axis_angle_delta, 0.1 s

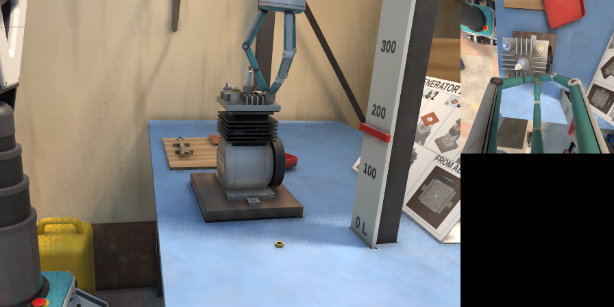R 627 -228 1011, -6 5 -100, 94 -33 -7, 10, tips 0 -12 199, 10 5 199, -10 5 199. Camera 443 -1052 1121, 13 95 -29, 99 -12 5

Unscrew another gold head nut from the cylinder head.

position: -0.1 0.0 0.0; rotation: -0.07 -0.11 0.99 1.9; gripper: 1.3; thumb: 0.0 -0.2 0.0; index: 0.2 0.0 0.0; middle: -0.1 0.1 0.0
